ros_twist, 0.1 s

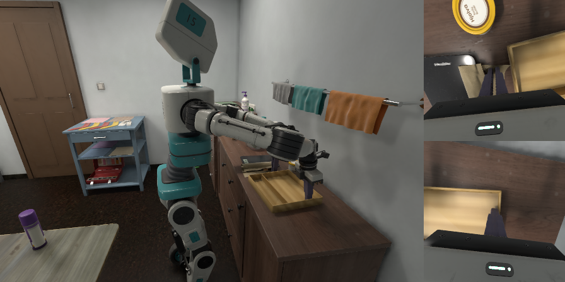R 513 -320 31, 18 -1 -98, -13 -99 -1, 0. L 525 -23 13, 0 -1 -100, -14 -99 1, 7. Base. Camera -86 -929 588, 24 91 -35, 97 -26 -2

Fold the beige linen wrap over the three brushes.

right_twist: {linear: {x: 0.001, y: 0.007, z: 0.005}, angular: {x: 0.00, y: 0.00, z: 0.00}}
right_gripper: {position: 0.000}
left_twist: {linear: {x: 0.000, y: 0.000, z: 0.000}, angular: {x: 0.00, y: 0.00, z: 0.00}}
left_gripper: {position: 0.009}
cmd_vel: {linear: {x: 0.000, y: 0.000}, angular: {z: 0.00}}
